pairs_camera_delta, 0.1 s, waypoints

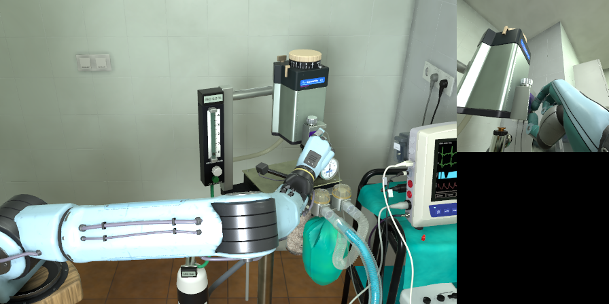R 246 -27 1238, 30 -23 92, 41 -84 -35, 0, tips 15 35 105, 19 55 106, 7 44 64, -10 43 58, -22 41 52. Camera 1767, 0 -90 -44

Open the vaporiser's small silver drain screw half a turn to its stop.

position x=+4 y=+1 z=-5 rotation rx=+0.1 ry=+0.1 rz=+0.0 grip=+4 thumb thumb_x=+0 thumb_y=-3 thumb_z=+0 index index_x=-1 index_y=+6 index_z=+1 middle middle_x=+0 middle_y=+0 middle_z=+1 ring ring_x=+0 ring_y=+0 ring_z=-1 little little_x=+1 little_y=+0 little_z=+1
